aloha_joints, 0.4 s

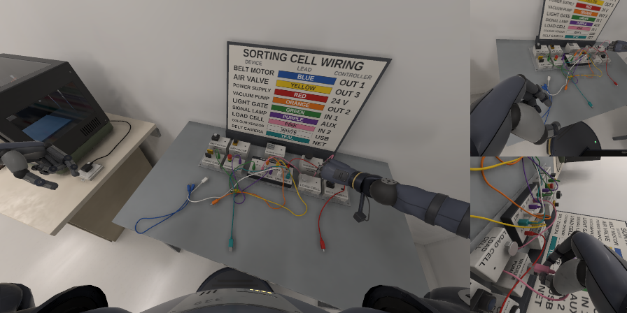R joints 30 81 -65 111 -14 -5 27, 510 -353 945, 72 -21 -67, 33 94 7, 0, tips 16 36 123, 16 57 125, 6 45 63, -10 42 56, -22 41 51. L joints 49 105 -58 101 148 -73 -15, 341 411 1156, -41 -64 -65, -91 35 22, 17, tips 15 -25 124, 15 -70 126, 6 -43 74, -10 -40 66, -21 -39 60. Torso joints 790. Base. Head 0 50. Camera 127 0 1497, 64 0 -77, 0 -100 0
[0.860, 1.841, -1.018, 1.755, 2.589, -1.274, -0.255, 0.18, 0.015, -0.025, 0.124, 0.015, -0.070, 0.126, 0.006, -0.043, 0.074, -0.010, -0.040, 0.066, -0.021, -0.039, 0.060, 0.528, 1.417, -1.143, 1.936, -0.249, -0.092, 0.468, 0.00, 0.016, 0.036, 0.123, 0.016, 0.057, 0.125, 0.006, 0.045, 0.063, -0.010, 0.042, 0.056, -0.022, 0.041, 0.051, 0.790, 0.000, 0.000, 0.000, 0.000, 0.881]

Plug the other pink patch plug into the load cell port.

[0.860, 1.841, -1.019, 1.754, 2.589, -1.274, -0.255, 0.17, 0.015, -0.025, 0.124, 0.015, -0.070, 0.126, 0.006, -0.044, 0.074, -0.010, -0.040, 0.066, -0.021, -0.039, 0.060, 0.085, 1.259, -0.699, 1.798, -0.531, 0.000, 0.504, 0.00, 0.017, 0.049, 0.119, 0.018, 0.043, 0.119, 0.006, 0.045, 0.063, -0.010, 0.042, 0.057, -0.021, 0.041, 0.052, 0.790, 0.000, 0.000, 0.000, 0.000, 0.881]
